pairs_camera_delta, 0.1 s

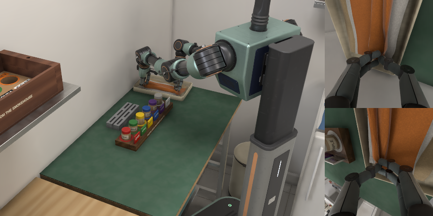R 80 -108 2143, -11 98 13, 31 -9 95, 0, tips 0 -3 142, 12 7 146, -12 4 144. L -100 -144 2193, -2 57 82, -35 77 -54, 0, tips 0 6 142, 12 -4 145, -12 -6 144. Base. Camera 1106, 2 -84 -54

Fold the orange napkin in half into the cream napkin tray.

R: position x=-1 y=+2 z=-1 rotation rx=-0.4 ry=-0.2 rz=+0.3 thumb thumb_x=+0 thumb_y=+14 thumb_z=-8 index index_x=+0 index_y=-15 index_z=-7 middle middle_x=+0 middle_y=-11 middle_z=-6 | L: position x=-1 y=+1 z=+0 rotation rx=-0.6 ry=+0.1 rz=+0.3 thumb thumb_x=+0 thumb_y=-15 thumb_z=-8 index index_x=+0 index_y=+14 index_z=-7 middle middle_x=+0 middle_y=+12 middle_z=-6 | base forward=+0 left=+0 turn_left=+0.0
